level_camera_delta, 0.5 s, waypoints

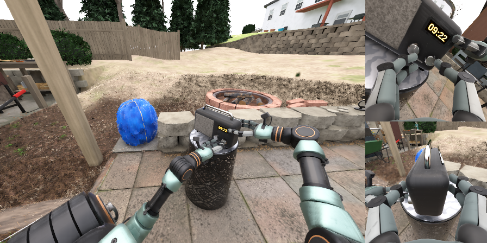R 254 300 504, -70 21 68, 70 0 72, 83, tips 0 -48 146, 12 52 147, -12 52 146. L 172 374 474, 76 0 65, 55 -54 -64, 33, tips 0 25 145, 12 -25 147, -12 -24 146. Head 40 28. Camera 897, 0 47 88, 100 0 0

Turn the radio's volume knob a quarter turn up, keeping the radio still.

R499500500500499500485t500506500i500493501m500493501 L490497536481500484501t500500500i500499500m500499500
